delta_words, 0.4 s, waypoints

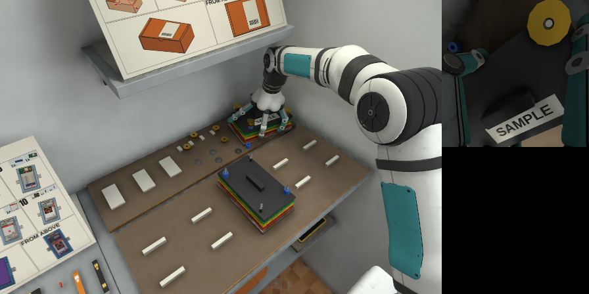R 141 590 728, -7 98 16, 44 18 -88, 119, tips 0 -68 146, 107 -34 134, 35 56 147, -38 55 147, -110 -36 132. Base. Camera 648, -1 70 71, 100 1 0

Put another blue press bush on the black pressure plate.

R right 16 up 10 away 24 tipaway 1 ccw 5 tipleft 1 close 17t500538494i492501506m483468495r520470495l507502505 B500500500
